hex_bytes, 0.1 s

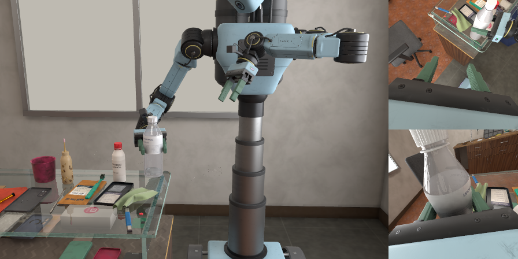R -132 374 1189, 23 17 -96, -97 -1 -24, 61. L 111 207 1237, -47 80 -38, -43 16 89, 64. Camera 493, 0 25 97, 100 0 0

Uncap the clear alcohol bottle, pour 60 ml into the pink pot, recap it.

7AC8188067F37FC7FF7E28008008008008008006C0
